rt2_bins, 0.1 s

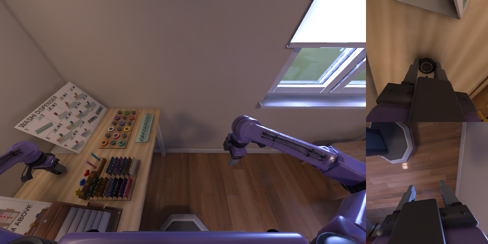R 400 -220 174, 0 0 -100, 100 3 0, 65. L 388 697 26, 0 0 -100, 4 -100 0, 41. Base. Head 0 48. Camera 129 1 713, 67 0 -74, 0 -100 0

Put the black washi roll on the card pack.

0 128 128 128 128 128 128 78 128 128 137 128 128 128 157 128 128 128 128 128
